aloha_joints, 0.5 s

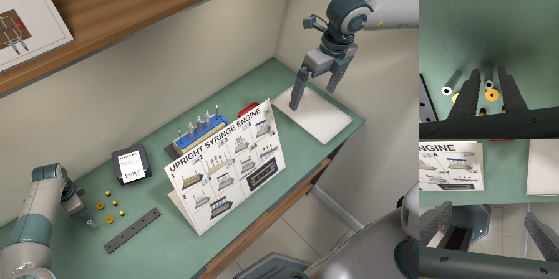R joints 121 44 -92 116 -61 97 -107, 482 -201 366, 0 0 -100, 0 -100 0, 128. L joints 94 58 -114 75 -82 71 -64, 642 538 34, 0 0 -100, 98 19 0, 32. Torso joints 680. Base. Camera 138 333 977, 49 -27 -83, -49 -87 0
[1.644, 1.017, -1.988, 1.308, -1.438, 1.237, -1.123, 0.25, 2.120, 0.761, -1.614, 2.017, -1.067, 1.699, -1.862, 1.00, 0.680, 0.000, 0.000, 0.000]

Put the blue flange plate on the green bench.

[1.775, 1.030, -1.981, 1.362, -1.418, 1.362, -1.089, 0.25, 2.120, 0.761, -1.614, 2.016, -1.067, 1.699, -1.863, 1.00, 0.680, 0.000, 0.000, 0.000]
